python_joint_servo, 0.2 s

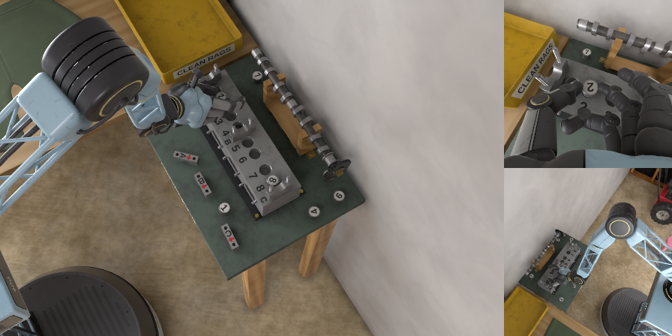R joints 0 57 20 118 12 -43 64, 773 210 934, 73 19 -66, 27 -96 2, 24, tips 0 -21 175, 30 60 178, 0 27 180, -30 -25 119. Torso joints 670. Base. Camera 457 -496 2252, 20 34 -92, 85 -53 -1
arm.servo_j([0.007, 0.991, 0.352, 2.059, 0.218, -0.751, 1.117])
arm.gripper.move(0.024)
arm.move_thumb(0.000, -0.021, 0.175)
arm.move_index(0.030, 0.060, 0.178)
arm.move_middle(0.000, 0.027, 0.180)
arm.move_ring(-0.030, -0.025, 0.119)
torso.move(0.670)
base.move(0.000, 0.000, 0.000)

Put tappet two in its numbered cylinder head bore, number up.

arm.servo_j([0.008, 0.998, 0.352, 2.056, 0.215, -0.753, 1.117])
arm.gripper.move(0.009)
arm.move_thumb(0.000, -0.010, 0.172)
arm.move_index(0.030, 0.061, 0.178)
arm.move_middle(0.000, 0.009, 0.174)
